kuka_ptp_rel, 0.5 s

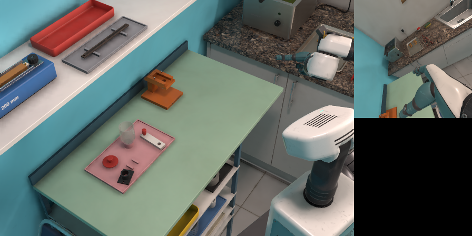R joints 25 115 123 -108 75 -15, 413 -403 1318, 91 8 -41, -10 -91 -40, 96, tips 15 -12 123, 23 106 124, 6 106 125, -10 40 66, -21 39 60. Torso joints 389. Base. Camera -287 636 2244, 55 -44 -71, -64 -77 -2

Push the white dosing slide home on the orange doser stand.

PTP_REL {A1 -0.68, A2 1.39, A3 0.14, A4 0.53, A5 -1.06, A6 0.76}
SET_base({forward 6.2, left -84.8, turn_left 13.77})
